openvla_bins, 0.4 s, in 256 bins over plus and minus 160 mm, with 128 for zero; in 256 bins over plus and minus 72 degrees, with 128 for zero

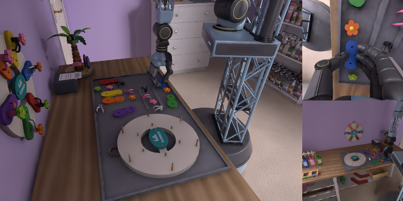R 53 -115 1115, -1 82 57, -93 20 -30, 19, tips 0 -22 176, 30 20 178, 0 20 178, -30 22 178. Camera 579, 1 -82 -57

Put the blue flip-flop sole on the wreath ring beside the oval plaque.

128 127 127 128 128 128 5 128 140 122 128 122 125 128 122 125 128 122 126
